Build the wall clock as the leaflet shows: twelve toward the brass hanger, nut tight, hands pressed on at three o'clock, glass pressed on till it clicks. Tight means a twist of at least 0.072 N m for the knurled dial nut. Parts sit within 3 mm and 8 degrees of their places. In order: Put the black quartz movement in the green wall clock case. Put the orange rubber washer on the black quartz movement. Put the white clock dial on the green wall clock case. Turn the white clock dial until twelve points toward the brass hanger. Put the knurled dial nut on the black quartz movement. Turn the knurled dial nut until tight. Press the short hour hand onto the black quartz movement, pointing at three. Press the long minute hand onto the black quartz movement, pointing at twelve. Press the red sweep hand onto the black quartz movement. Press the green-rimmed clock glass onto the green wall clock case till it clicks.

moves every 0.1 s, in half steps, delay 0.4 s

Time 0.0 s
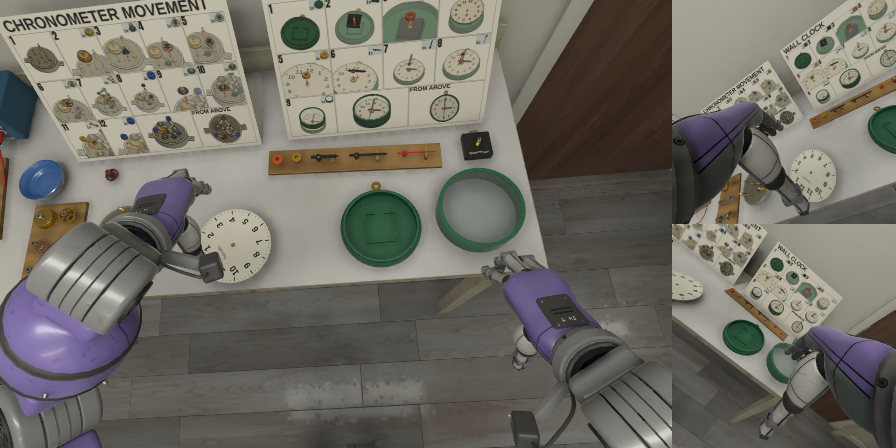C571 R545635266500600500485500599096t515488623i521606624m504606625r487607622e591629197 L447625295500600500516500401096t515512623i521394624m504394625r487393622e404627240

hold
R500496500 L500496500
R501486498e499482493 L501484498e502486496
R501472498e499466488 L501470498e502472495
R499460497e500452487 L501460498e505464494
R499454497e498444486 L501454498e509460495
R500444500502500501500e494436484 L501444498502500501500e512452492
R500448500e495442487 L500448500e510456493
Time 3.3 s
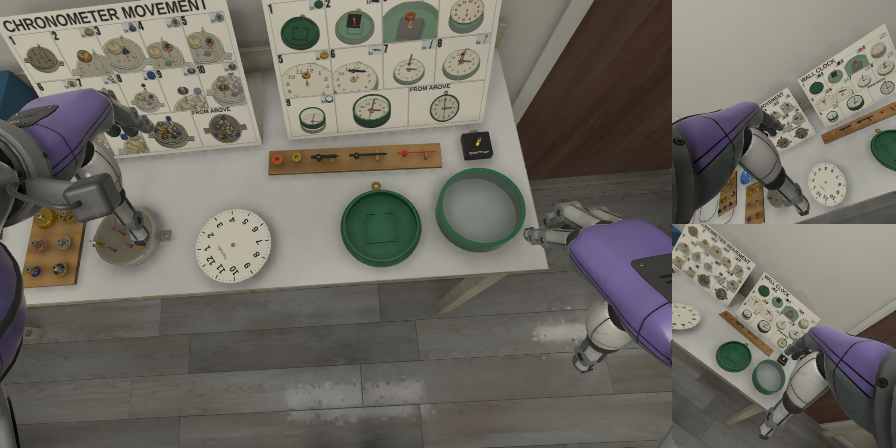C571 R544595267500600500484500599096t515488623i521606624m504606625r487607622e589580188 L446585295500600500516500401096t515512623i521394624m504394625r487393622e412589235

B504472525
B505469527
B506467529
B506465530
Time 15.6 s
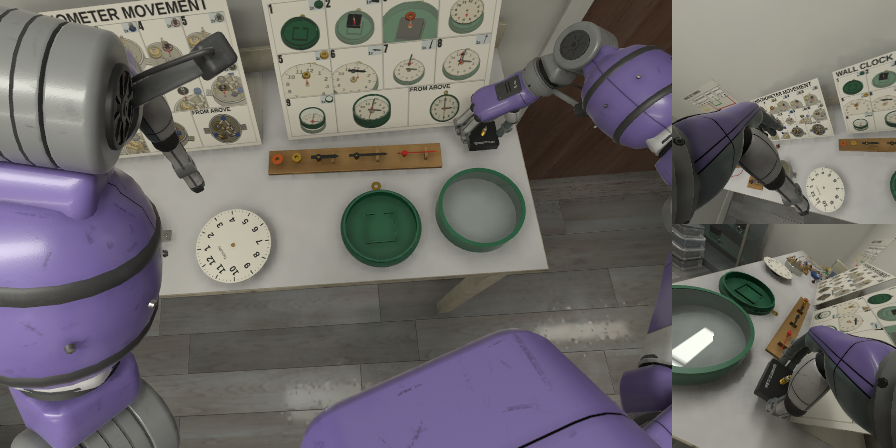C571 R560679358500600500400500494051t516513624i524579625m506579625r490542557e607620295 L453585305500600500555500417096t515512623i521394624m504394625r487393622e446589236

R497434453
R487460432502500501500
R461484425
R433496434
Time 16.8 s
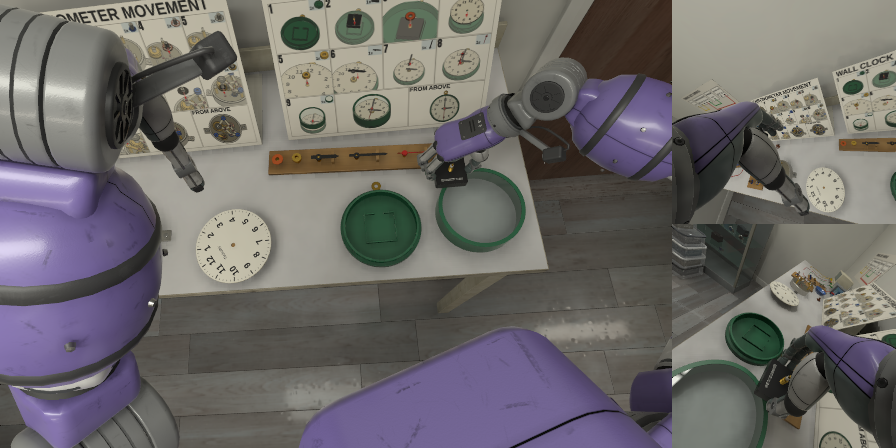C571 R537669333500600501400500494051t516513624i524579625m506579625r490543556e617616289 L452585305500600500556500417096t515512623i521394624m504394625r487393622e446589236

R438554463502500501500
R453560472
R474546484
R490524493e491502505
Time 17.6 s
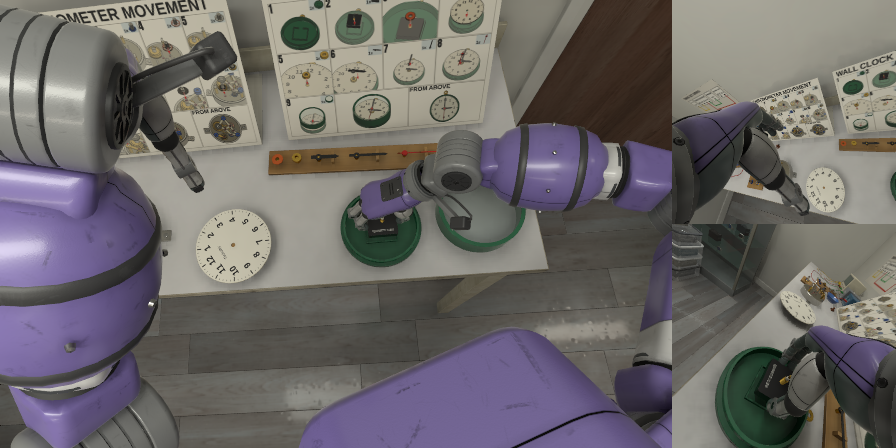C571 R508682315499600502400499494051t516513624i524579625m507579625r490543556e603620298 L452585305500600500556500417096t515512623i521394624m504394625r487393622e446589236

R500508500498500499500
R500512500
R500514500
R500512500
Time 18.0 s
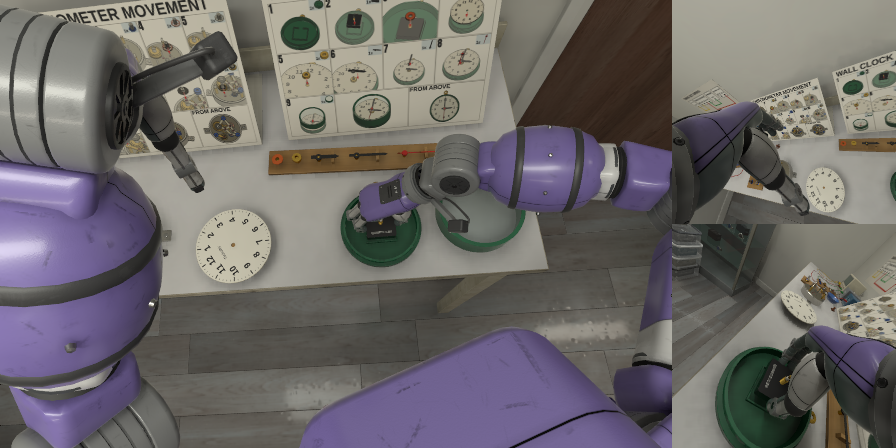C571 R508683315498600503400499494051t516513624i524579625m507579625r490543556e602620298 L453585305500600500555500417096t515512623i521394624m504394625r487393622e446589236

R500512500
R500510500
hold
hold
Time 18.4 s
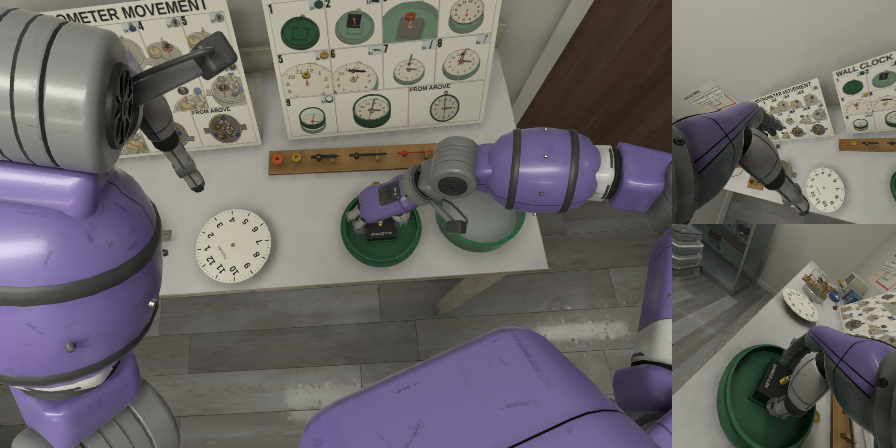C571 R508685315499600502400499494051t516513624i524579625m507579625r490543556e602621298 L453585305500600500555500417096t515512623i521394624m504394625r487393622e446589236

R500500500
hold
hold
R500502500
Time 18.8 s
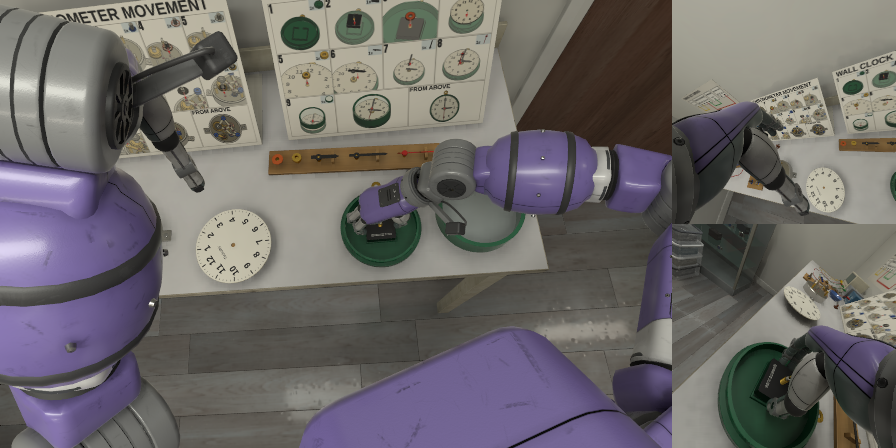C571 R508687315499600502400499494051t516513624i524579625m507579625r490543556e601621298 L453585305500600500555500417096t515512623i521394624m504394625r487393622e446589236

hold
R502502501
hold
R504502500
R504502500
R504502502
R501502503
R500502504
R498500504
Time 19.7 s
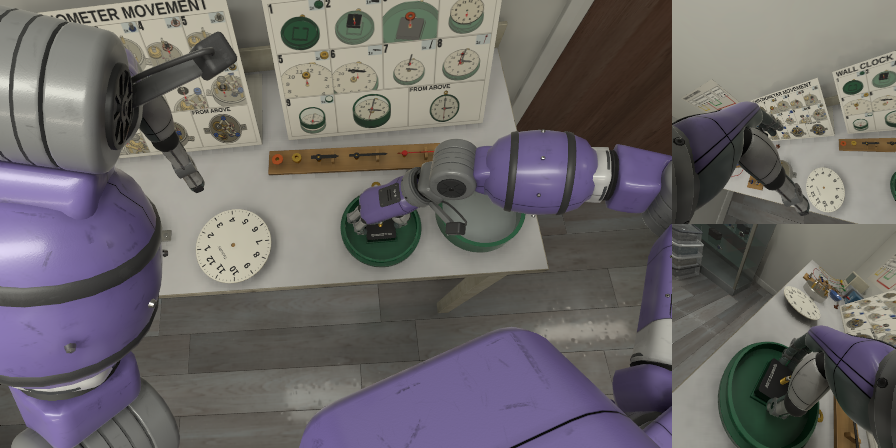C571 R508687315499600502400499494051t516513624i524579625m507579625r490543556e602621298 L452585305500600500555500417096t515512623i521394624m504394625r487393622e446589236

R498500504
R499500502
R498502499
hold
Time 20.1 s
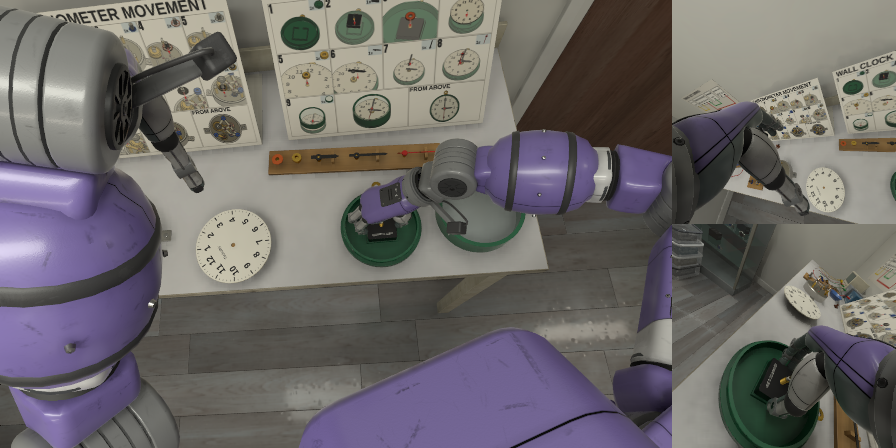C571 R508687315499600502400499494051t516513624i524579625m507579625r490543556e602622298 L452585305500600500556500417096t515512623i521394624m504394625r487393622e446589236

hold
hold
hold
R500502500
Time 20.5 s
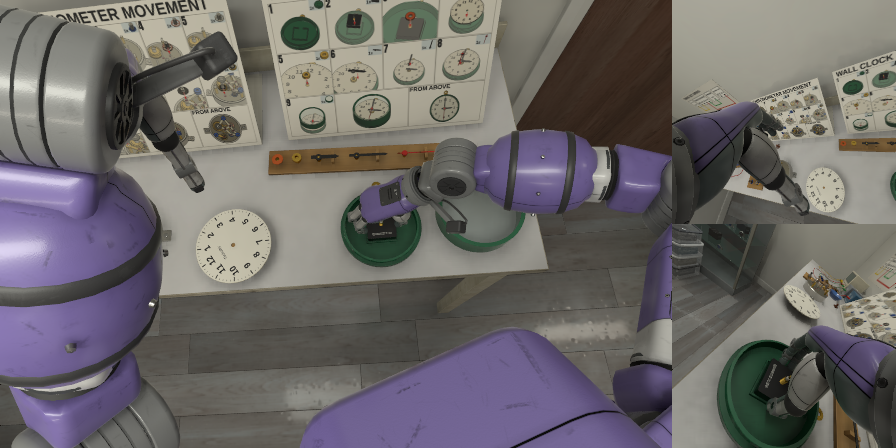C571 R508688315499600502400499494051t516513624i524579625m507579625r490543556e601622298 L453585305500600500555500417096t515512623i521394624m504394625r487393622e446589236

R500504500
R500504500
hold
R500502500
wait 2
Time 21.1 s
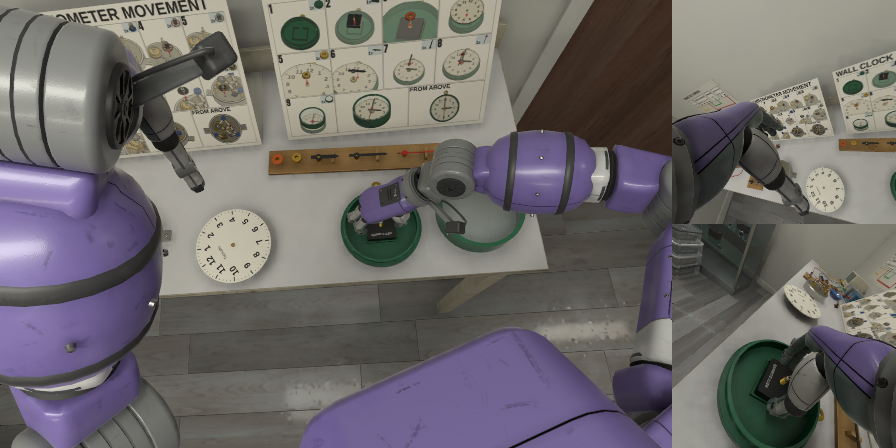C571 R508688315499600502400499494051t516513624i524579625m507579625r490543556e601622298 L453585305500600500555500417096t515512623i521394624m504394625r487393622e446589236

R500500500t500511499i500495500m499493499
Rt500504500i500498500m500498500
Rt500499500i500501500m500501500
Rt500499500i500501500
Rt500498500i500502500m500502500
Rt500498500i500502500m500502500
Rt500495500i500506500m500507500r500499502
Rt500493500i500508500m500509500r500499505
Rt500495500i500507500r500499505
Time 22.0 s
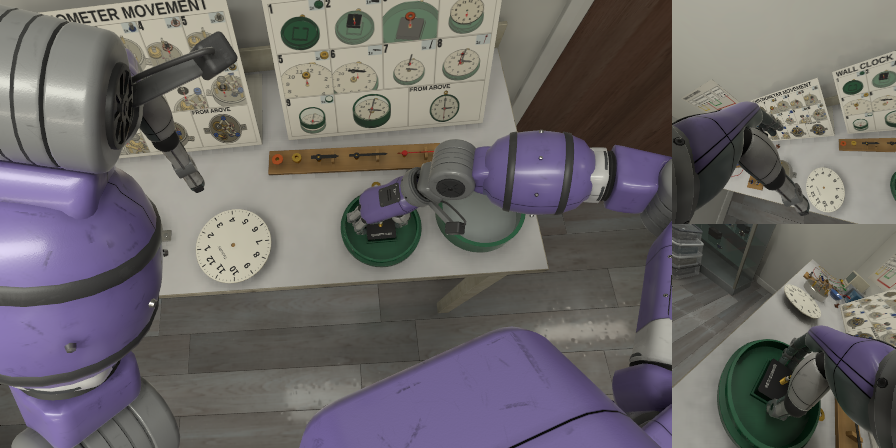C571 R508688315499600502400499494055t516510624i524581625m506580626r490543556e601622298 L453585305500600500555500417096t515512623i521394624m504394625r487393622e446589236

Rr500499506
Rr500499505
Rr500499504
R500496500
R500480500r500500501
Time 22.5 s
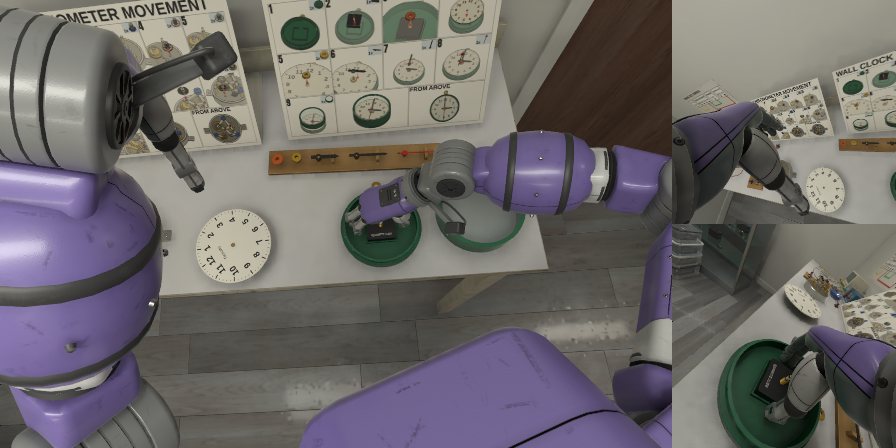C571 R508688315499600502400499494069t515504624i524588625m507589626r490542560e601622298 L453585305500600500555500417096t515512623i521394624m504394625r487393622e446589236

R500462500r500500501
R500454500
R501456498
R500472500
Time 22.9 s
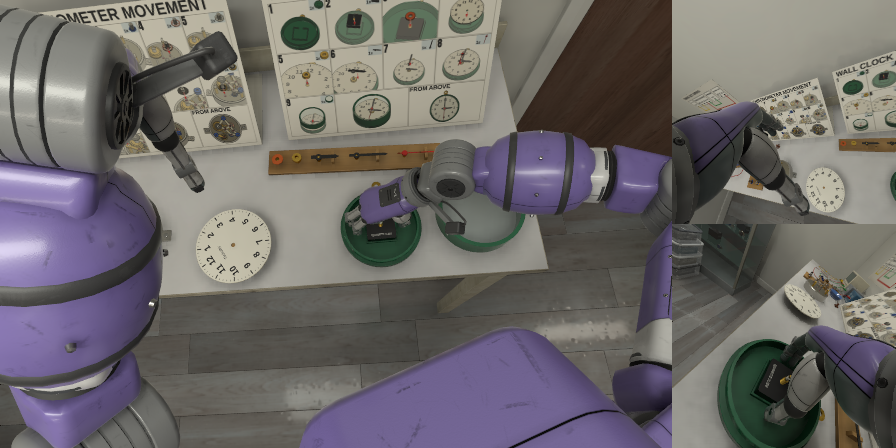C571 R508688315499600502400499494071t515504624i524589625m507590626r490540565e601622298 L453585305500600500555500417096t515512623i521394624m504394625r487393622e446589236

hold
hold
R500500500
hold
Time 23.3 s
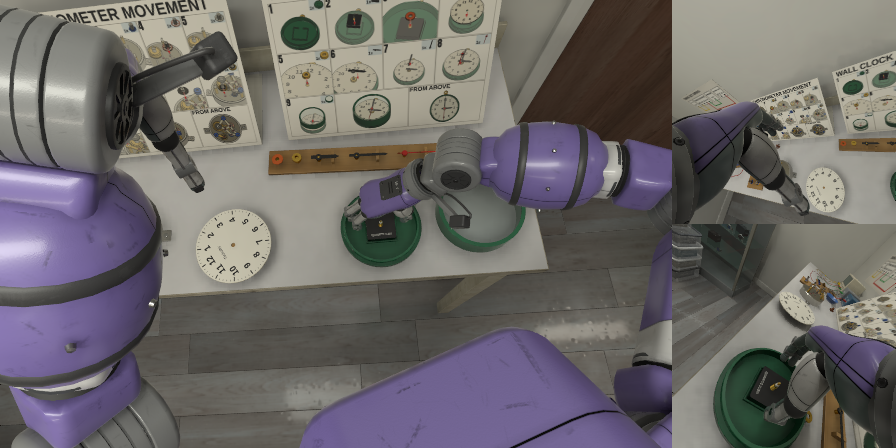C571 R508680315499600502400499494071t515504624i524590625m507590626r490540566e603619298 L453585305500600500555500417096t515512623i521394624m504394625r487393622e446589236

Rt500499500i499503500m499494499
Rt499494500i496508500m498477490
Rt500488500i494513500m499458469
Rt500486499i493512498m501462455
Ri495508498m502479461
Ri497503499
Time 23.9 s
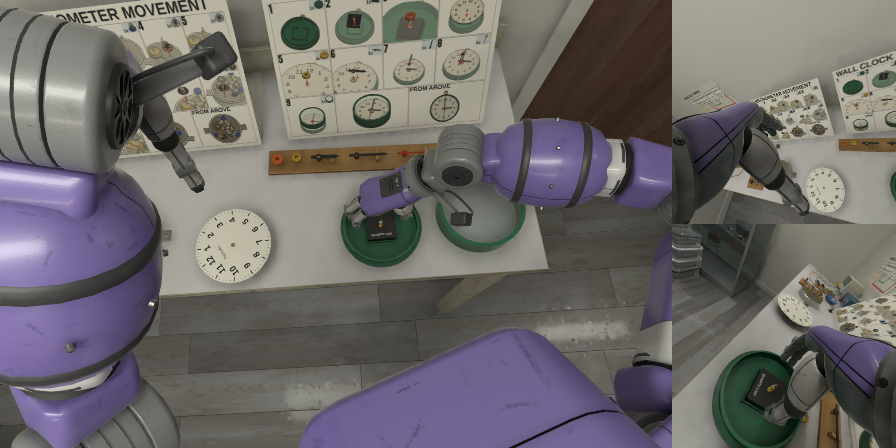C571 R508678315499600502400499494071t515503624i524590625m506589625r490540566e603619298 L453585305500600500555500417096t515512623i521394624m504394625r487393622e446589236

hold
Rm500500498
hold
hold
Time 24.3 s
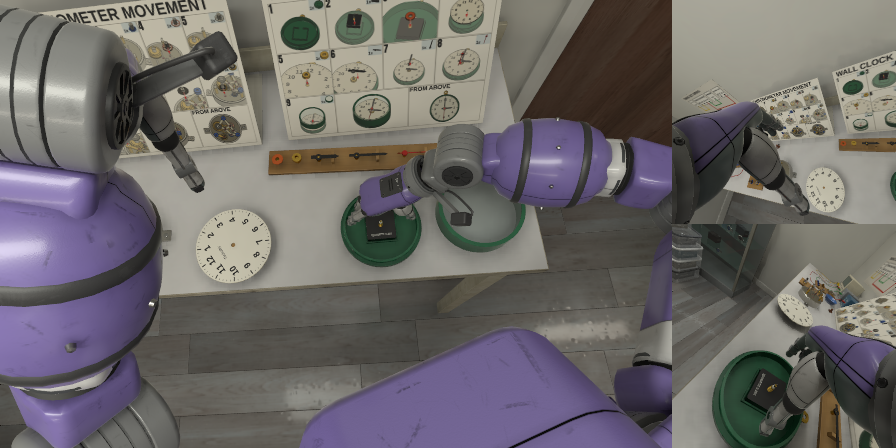C571 R508678315499600502400499494070t515490624i516605624m506544582r490540566e603619298 L453585305500600500555500417096t515512623i521394624m504394625r487393622e446589236

hold
R468474516498516499500t500504501i500496501
R435452532496530498500t500507501i500492501
R417452537496536498500t500506502i500493502e429474529
R416468541498536499500t500509502i500491502m500500498r500500498
R412482543500538500500t500505500i500495500m499500500r501500500
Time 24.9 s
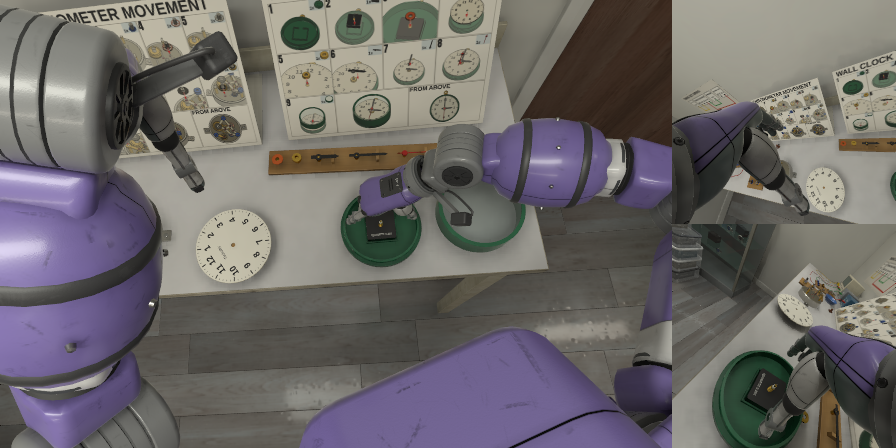C571 R508678315499600502400499494071t515488623i515605624m506544574r490540566e603619298 L453585305500600500555500417096t515512623i521394624m504394625r487393622e446589236

R409494544502536501500t500506499i500494499r500500501
R404500546502536501500t500505498i500495496m500500501r500500501
R406502547502538501500t500505497i500496496e396492506
R406502547502538501500t500508492i500495492
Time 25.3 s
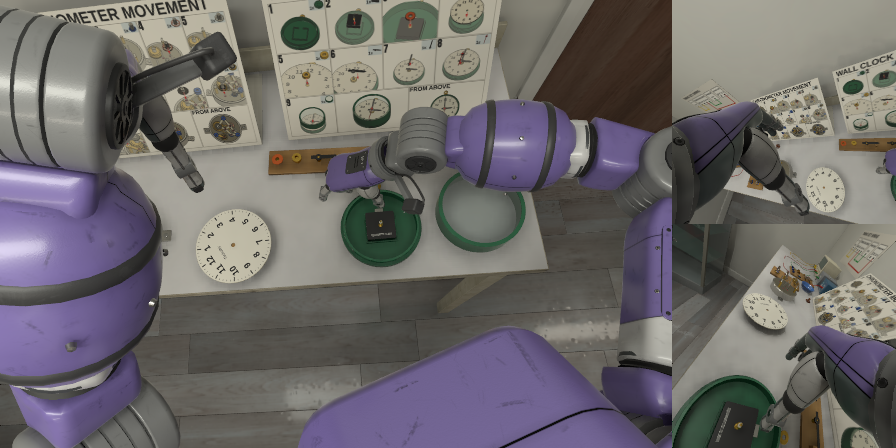C571 R492669323500600499402500518060t515495625i515597626m506544574r490540566e588615303 L452585305500600500556500417096t515512623i521394624m504394625r487393622e446590236

R410500547502536501500t500506491i500493489
R425502558502538501500t500509485i500495492
R448506571503538499500i500496492
R472522566503534499500t500505492i501496494
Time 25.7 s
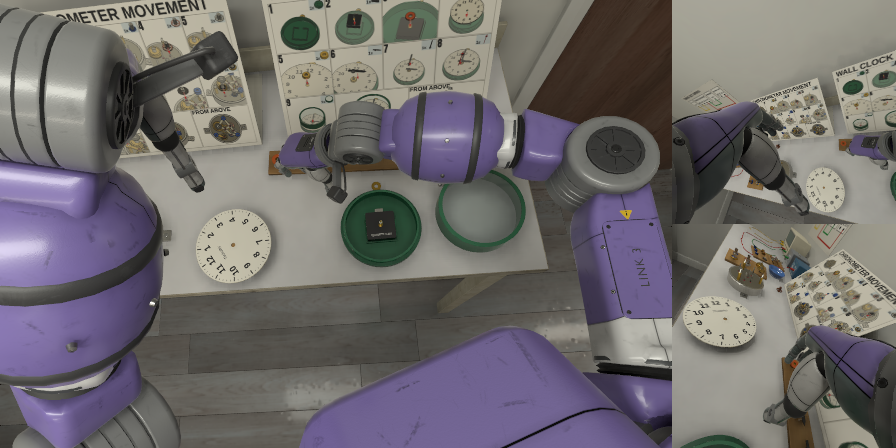C571 R473669333500600499410501545047t516503624i515588623m506544574r490540566e567614306 L453585305500600500556500417096t515512623i521394624m504394625r487393622e446589236

R490540550502528501500t500504497i501496496
R498556539502526501500t501505499i501495498
R500560529502524501500t500505500i500496500
R501540516503514499500t500501500i500499500
